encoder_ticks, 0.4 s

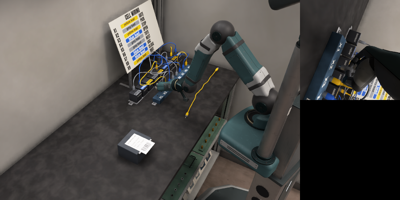R joints -8 41 124 -54 -73, 643 55 72, 75 -47 -46, 53 85 0, 2, tips 18 33 107, 19 55 109, 7 45 64. Torso joints 659. Base. Camera -303 957 1027, 59 -51 -63, -66 -76 0
1955,2513,3462,1439,1218,2,18,33,107,19,55,109,7,45,64,659,0,0,2048

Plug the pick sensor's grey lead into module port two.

1953,2544,3449,1421,1217,0,20,48,97,23,35,95,7,45,64,659,0,0,2048
